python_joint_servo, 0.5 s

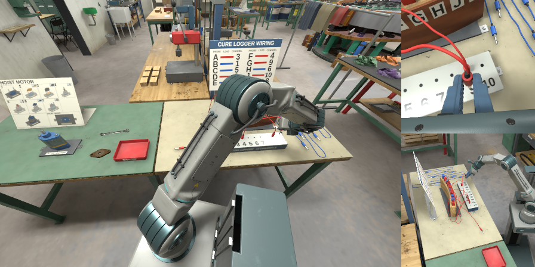R joints 120 39 -24 87 63 49 -91, -346 -529 160, 3 -60 -80, -100 -6 1, 12. Torso joints 529. Base. Head -77 47. Camera -58 73 680, 15 -66 -73, -97 -22 0
arm.servo_j([2.102, 0.683, -0.419, 1.511, 1.100, 0.848, -1.590])
arm.gripper.move(0.012)
torso.move(0.529)
base.move(0.000, 0.000, 0.000)
head.move(-1.344, 0.821)

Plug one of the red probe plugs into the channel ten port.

arm.servo_j([2.189, 0.857, -0.322, 1.380, 1.327, 0.812, -1.743])
arm.gripper.move(0.000)
